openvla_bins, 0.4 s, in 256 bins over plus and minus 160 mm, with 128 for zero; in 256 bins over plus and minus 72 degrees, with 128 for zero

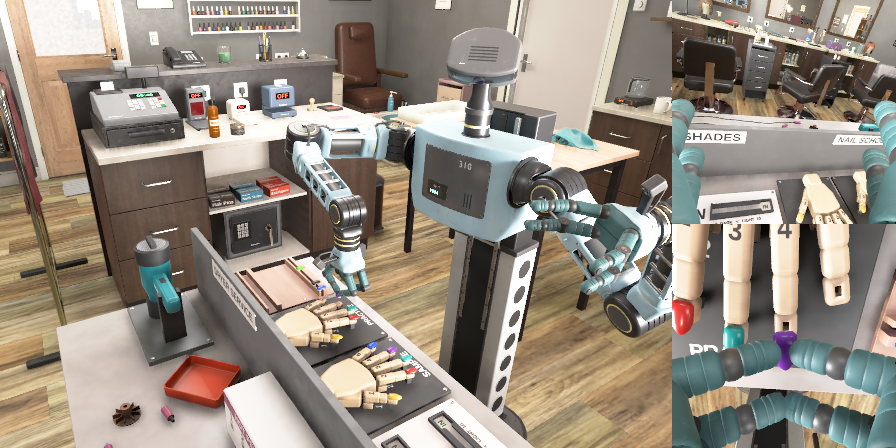R 24 172 1189, -1 91 42, -60 -35 72, 4, tips 19 -9 109, 19 11 110, -19 6 108, -19 -5 107. L 317 27 682, -96 16 -21, -27 -61 74, 112, tips 19 66 131, 19 -66 131, -19 -66 131, -19 66 131. Base. Camera 704, 1 -91 -42

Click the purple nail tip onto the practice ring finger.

127 138 133 131 126 130 0 128 128 128 128 128 128 128 128 128 128 128 128 128 128 128 128 128 128 255 128 128 128 128 128 128 128 128 128 128 128 128 128 128 128
